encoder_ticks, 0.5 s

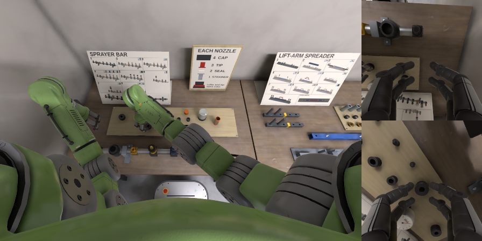R joints -46 22 40 25 147 105 48, 454 184 49, 0 0 -100, -81 58 0, 30, tips 19 -23 147, 18 23 146, -18 23 147, -18 -23 146. L joints 35 -15 58 76 104 165 -20, 396 422 159, 0 1 -100, -1 100 1, 30, tips 19 23 147, 18 -23 147, -18 -23 147, -18 23 147. Torso joints 822. Base. Head 0 63. Camera 96 3 798, 45 0 -89, 0 -100 0
1529,2300,2502,2328,3721,3239,2596,30,19,-23,147,18,23,146,-18,23,147,-18,-23,146,2448,1881,2704,2908,3235,3926,1817,30,19,23,147,18,-23,147,-18,-23,147,-18,23,147,822,0,0,2048,2049,2766

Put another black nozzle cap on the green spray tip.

1528,2334,2432,2320,3749,3178,2625,29,19,-21,147,18,22,146,-18,21,147,-18,-22,147,2448,1881,2705,2908,3235,3927,1816,31,18,24,147,18,-24,147,-18,-23,147,-18,23,147,822,0,0,2048,2049,2766
